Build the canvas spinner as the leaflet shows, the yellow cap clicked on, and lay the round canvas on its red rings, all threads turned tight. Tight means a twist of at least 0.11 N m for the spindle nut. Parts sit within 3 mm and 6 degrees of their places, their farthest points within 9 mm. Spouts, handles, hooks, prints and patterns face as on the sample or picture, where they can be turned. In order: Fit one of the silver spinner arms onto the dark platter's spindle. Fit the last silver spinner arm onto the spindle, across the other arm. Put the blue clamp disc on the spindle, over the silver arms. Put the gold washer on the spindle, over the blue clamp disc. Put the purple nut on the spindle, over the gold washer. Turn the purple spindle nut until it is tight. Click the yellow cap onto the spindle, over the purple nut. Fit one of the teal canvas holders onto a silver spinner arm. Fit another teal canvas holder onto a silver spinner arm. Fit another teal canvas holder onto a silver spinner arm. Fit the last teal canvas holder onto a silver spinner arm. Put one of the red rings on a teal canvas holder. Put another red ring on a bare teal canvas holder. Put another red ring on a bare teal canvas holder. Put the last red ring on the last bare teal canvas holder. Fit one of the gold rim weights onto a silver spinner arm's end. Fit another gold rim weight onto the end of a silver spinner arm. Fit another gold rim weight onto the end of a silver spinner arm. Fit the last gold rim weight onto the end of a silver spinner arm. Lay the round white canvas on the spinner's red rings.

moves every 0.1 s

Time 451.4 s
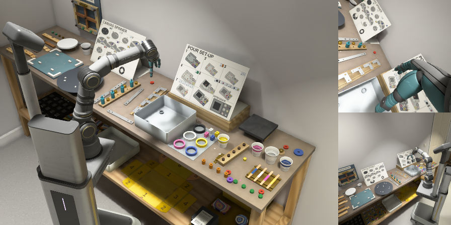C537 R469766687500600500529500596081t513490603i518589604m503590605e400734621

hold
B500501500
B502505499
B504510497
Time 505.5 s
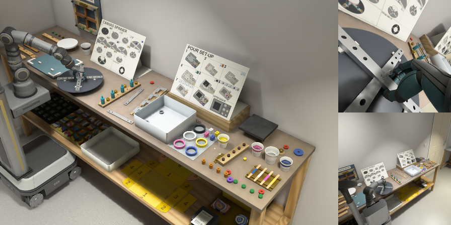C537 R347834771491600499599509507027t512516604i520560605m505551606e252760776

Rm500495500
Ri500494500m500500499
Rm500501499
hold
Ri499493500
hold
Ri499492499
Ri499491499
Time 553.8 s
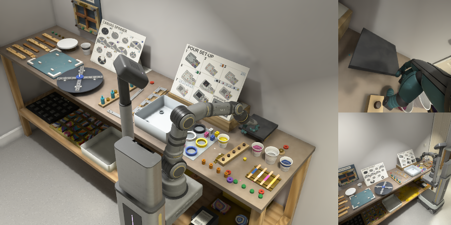C537 R594827632500600500598500519021t513516590i514562591m505537562e506761582

R553504480500522499500
R553504480500522499500
R553505480500522499500
R552508480500522500500
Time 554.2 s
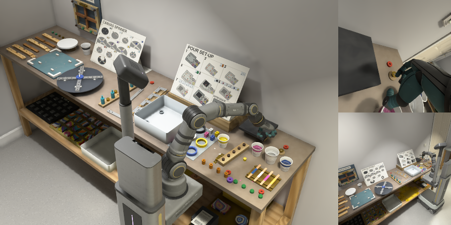C537 R614828625500600500600500491021t513516590i514562591m505537562e519767589

R551513480500521499500
R545517483500519499500
R532520488500513499500
R518519493500507499500
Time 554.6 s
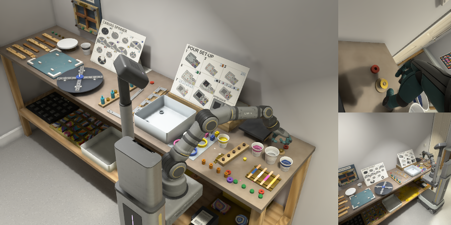C537 R630834618500600500594500467021t513516590i514562591m505537562e533777595

R507512497500503499500
hold
R501501501500500500500
hold
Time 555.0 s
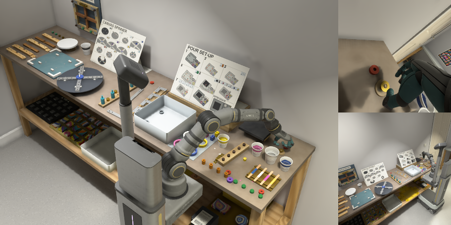C537 R632837618500600500593500464021t513516590i514562591m505537562e534779596

R500500500
R500502500
R499510500
R500518501
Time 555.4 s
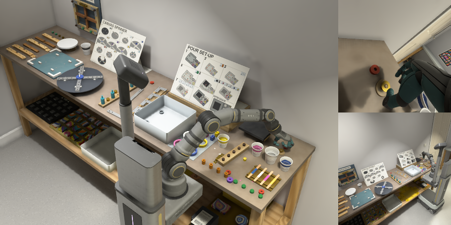C537 R632839618500600500594500465021t513516590i514562591m505537562e535779596

R500520501
R500516500
hold
hold
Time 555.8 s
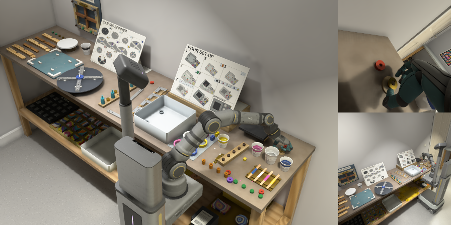C537 R632844618500600500594500465021t513516590i514562591m505537562e535780597

R500500500
Rt501503500i501496500
Rt501505500i501495500
hold
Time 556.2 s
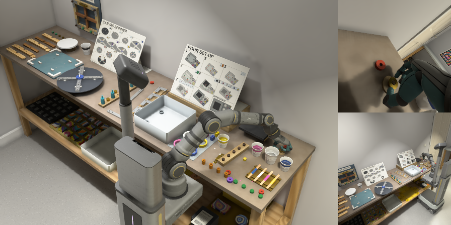C537 R632845618500600500594500465016t514519590i514559591m505537562e535780597

Ri500495500
Rt500502500i500495500
Rt500502500i500495500
Rt501503500i501495500
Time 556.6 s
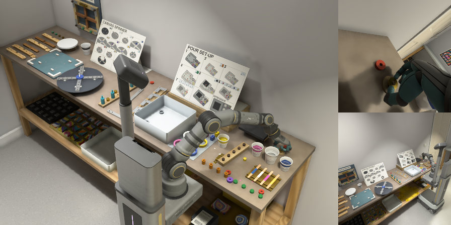C537 R632845618500600500594500465011t514521590i515554592m505537562e535780597

Rt500500499i500499500
Rt500502499i500497498m500500497
hold
Rt500504499i501496498m500500497
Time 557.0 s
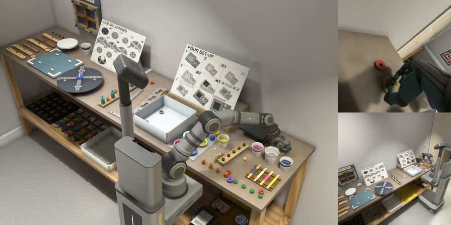C537 R632845618500600500594500465010t514522590i515553591m505537560e535780597

Rm500500497
hold
Rm500500497
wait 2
Rm500501498
hold
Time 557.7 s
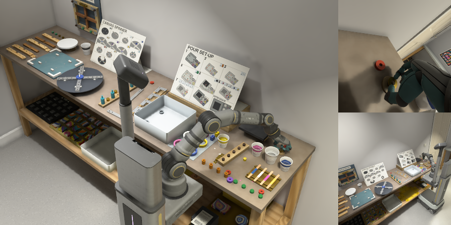C537 R632844618500600500594500465009t514524590i515554591m505537555e535780597

R500497500
R500485500
R501470500
R500455500
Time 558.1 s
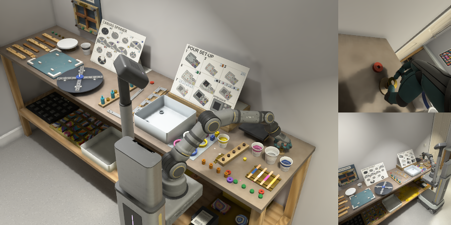C537 R632842618500600500594500465010t514524590i515554591m505538554e535779596

R500448500
R500447500
R500453500
R500463500
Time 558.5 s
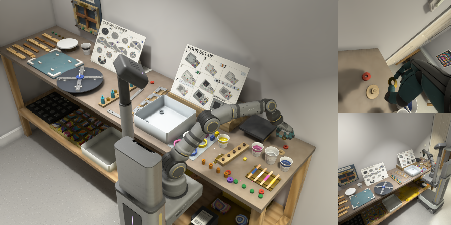C537 R632821618500600500594500465010t514524590i515554592m505538554e534778595

R500476500
R500488500
hold
hold
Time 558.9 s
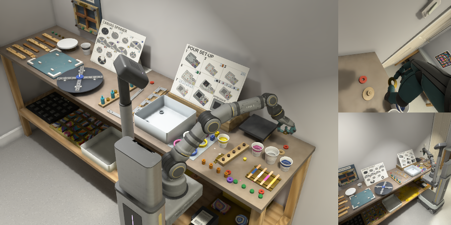C537 R632815618500600500594500465010t514524590i515554592m505538554e534778595

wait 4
R501500500
hold
hold
R500500500
hold
hold
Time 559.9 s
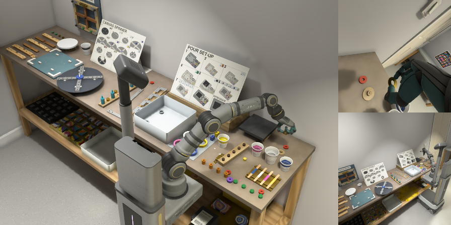C537 R632815618500600500594500465010t514524590i515554592m505538554e535778595

B500503500
B499510500
B497520500
B495529500
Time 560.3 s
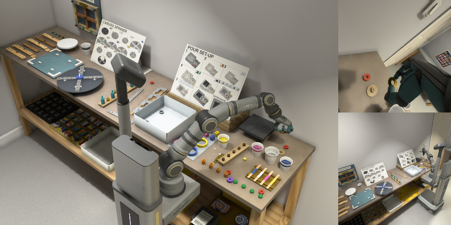C537 R628815621500600500594500465010t514524590i515554592m505538554e531778597

B495536500
B494544501
B493551501
B492557500
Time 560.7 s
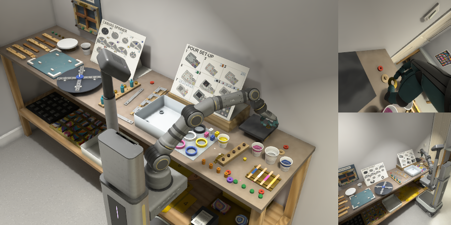C537 R611815632500600500594500465010t514524590i515554592m505538554e516778607

B491561500
B490565500
B490568501
B490570501
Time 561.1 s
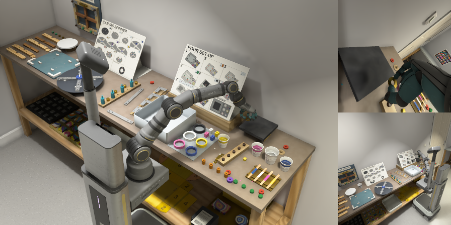C537 R587815647500600500594500465010t514524590i515554592m505538554e492778622

B490571500
B490571500
B491569501
B491566501
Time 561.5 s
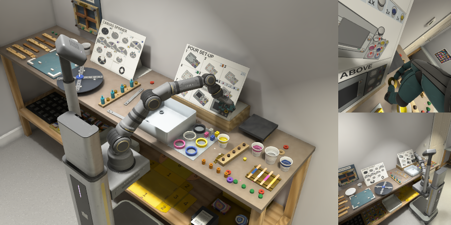C537 R561815664500600500594500465010t514524590i515554592m505538554e467778639

B491561500
B492556500
B493551500
B494545500
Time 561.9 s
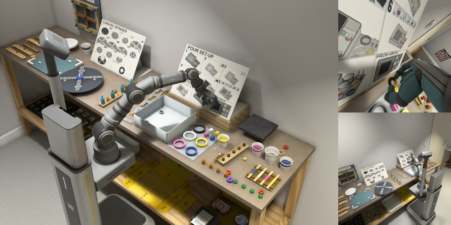C537 R541815677500600500594500465010t514524590i515554592m505538554e446778652

B495537500
B496528501
R502501499500500501500 B497520501
B498511500
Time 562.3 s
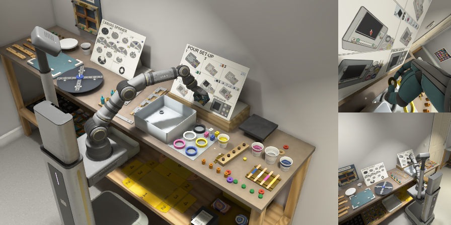C537 R532815683500600500594500465010t514524590i515554592m505538554e435778659

R501500499
hold
hold
hold
hold
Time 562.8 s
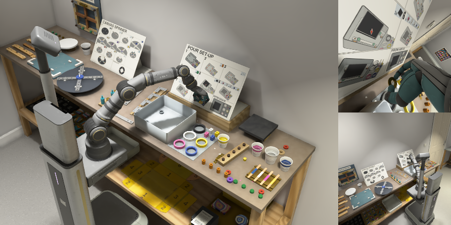C537 R532815683500600500594500465010t514524590i515554592m505538554e434779659

R486500507500496500500
R471501515500491500500
R454501524500486500500
R446501528500483500500
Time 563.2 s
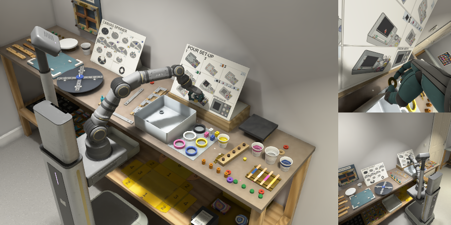C537 R525815686500600500596500472010t514524590i515554592m505538554e426772658

R442502531500482500500
R441502531500482501500
R441503532500482501500
R441502531500482501500
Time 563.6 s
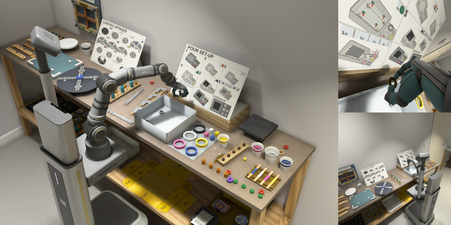C537 R501816698500600500600500497010t514524590i515554592m505538554e411763652

R441502531500482501500
R441502531500482501500
R442502531500482501500
R442502531500482501500
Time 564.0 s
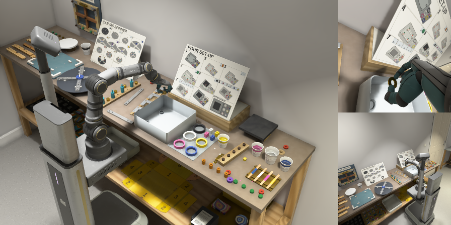C537 R479817710500600500598500520010t514524590i515554592m505538554e400760646

R442502531500482500500
R442502531500481500500
R442503531500481501500
R442502531500482501500
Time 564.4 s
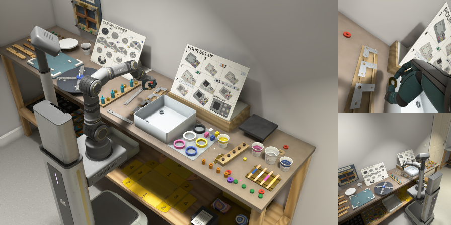C537 R457818721501600500590500543010t514524590i515554592m505538554e394760641

R442502531500482501500
R442502531500482500500
R442503531500482501500
R442502531500482501500
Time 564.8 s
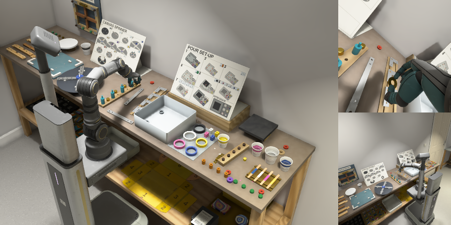C537 R438819731501600500580500560010t514524590i515554592m505538554e392760640

R442502531500482501500
R442502531500481500500
R442502531501481500500
R442502531501482501500
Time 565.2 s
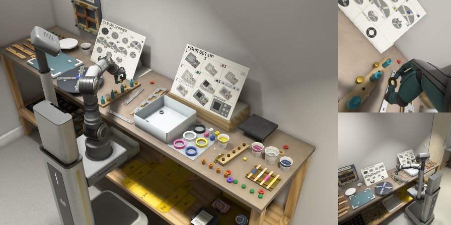C537 R416820742501600499564500577010t514524590i515554592m505538554e392760644

R442502531500482501500
R442502531500482501500
R442502531500481500500
R442502531501482501500
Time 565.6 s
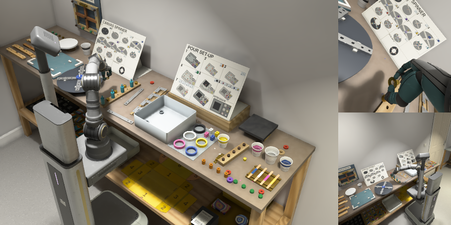C537 R391821754500600499542500591010t514524590i515554592m505538554e394761653

R442502531501482501500
R442502531501482501500
R442502531500481500500
R443502531500482500500
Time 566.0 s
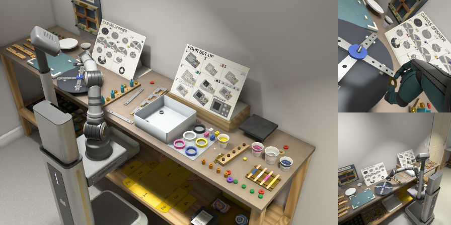C537 R369821766500600500520500598010t514524590i515554592m505538554e394766666

R444503530501482500500
R447504528501483501500
R458506522501486501500
R471507516501490501500
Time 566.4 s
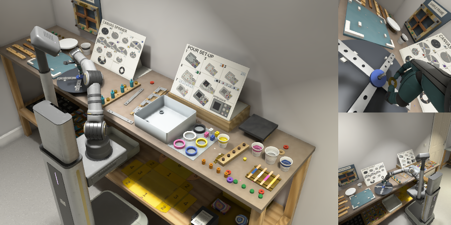C537 R349823776500600500499500600010t514524590i515554592m505538554e390775680

R485505508t501502499
hold
hold
R502499500
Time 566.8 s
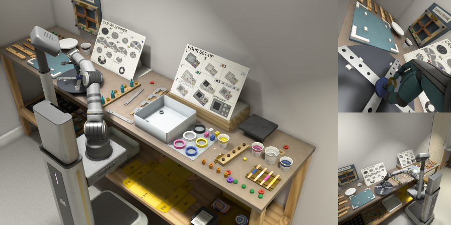C537 R345825778500600500494500600010t515523591i515554592m505538554e388777683

hold
hold
R502500500
R503501501499500500500
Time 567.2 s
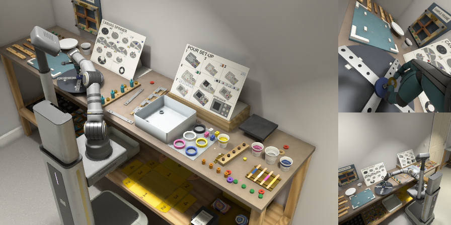C537 R345825778500600500494500600010t515523591i515554592m505538554e388777683

R502502500
R501503499
R501504500
R502504502
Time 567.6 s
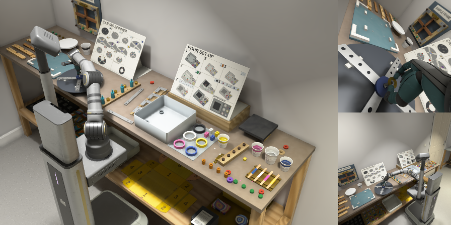C537 R346826778500600499494501600010t515523591i515554592m505538554e388777683

R502504501
R501503500
hold
hold
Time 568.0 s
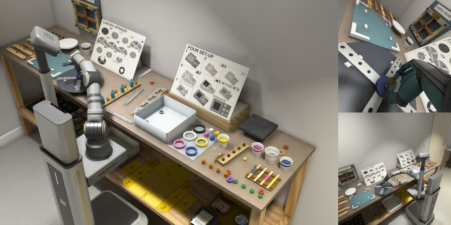C537 R346827778500600499494501600010t515523591i515554592m505538554e388778684

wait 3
R501498499
R502498499
hold
hold
